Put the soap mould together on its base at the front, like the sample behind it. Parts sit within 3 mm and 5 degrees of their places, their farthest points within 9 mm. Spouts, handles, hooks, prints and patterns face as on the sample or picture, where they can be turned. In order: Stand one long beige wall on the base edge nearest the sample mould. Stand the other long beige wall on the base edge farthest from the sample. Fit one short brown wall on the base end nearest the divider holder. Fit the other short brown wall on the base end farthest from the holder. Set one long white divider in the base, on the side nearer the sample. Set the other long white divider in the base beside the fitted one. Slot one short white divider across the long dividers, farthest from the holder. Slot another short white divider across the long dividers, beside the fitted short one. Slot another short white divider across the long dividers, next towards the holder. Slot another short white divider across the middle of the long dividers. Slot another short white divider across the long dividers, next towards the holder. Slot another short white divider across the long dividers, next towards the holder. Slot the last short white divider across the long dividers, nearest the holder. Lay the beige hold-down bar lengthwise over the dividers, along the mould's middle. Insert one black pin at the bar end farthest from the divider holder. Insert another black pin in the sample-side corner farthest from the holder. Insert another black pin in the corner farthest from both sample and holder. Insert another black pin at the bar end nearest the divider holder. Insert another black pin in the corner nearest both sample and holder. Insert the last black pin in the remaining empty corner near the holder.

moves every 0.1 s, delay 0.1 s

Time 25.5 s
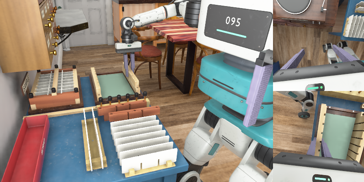C528 R491618512505599484404500471020e559535542 L563562315500600500451500587128e626520284

R500505500
R500505500
R500504500
hold
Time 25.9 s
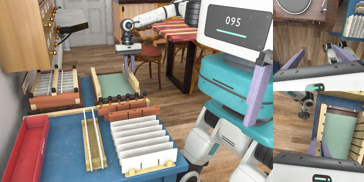C528 R491621512505599484404500471020e558535542 L563562315500600500451500587128e626520284

hold
hold
R500500500500500500513
hold
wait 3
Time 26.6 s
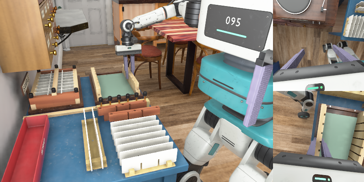C528 R491621512505598483404500471020e558535542 L563562315500600500451500587128e626520284

hold
hold
hold
R500490500
R500480499
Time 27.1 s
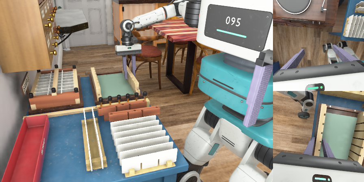C528 R491621512505598483404500471033e558535542 L563562315500600500451500587128e626520284

R501470492501496500500e503500500
R502465482501491500500
R502474468501484501500
R504488456502477501500
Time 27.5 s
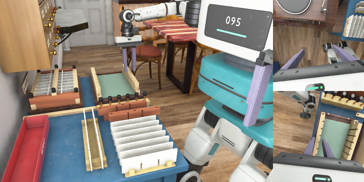C528 R492607507506599485407500463033e559534542 L563562315500600500451500587128e626520284

R504496451503474501500e468500498
R503499450502474501500
R503500450502474501500
R505501450502474501500
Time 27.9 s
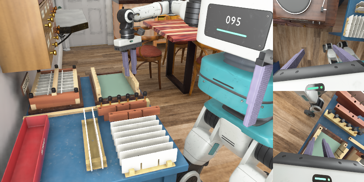C528 R494606485508599492428500430033e546533541 L563562315500600500451500587128e626519284

R504500449501475502500
R503500449500475503500
R503500450500474503500
R502500450500474502500
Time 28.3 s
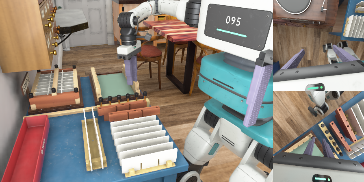C528 R496606463507600498460500408033e525532535 L563562315500600500451500587128e627520284

R502500449500474502500
R503500449500475503500
R503502450500475503500e456496455 Le501500500
R502504452499476503500
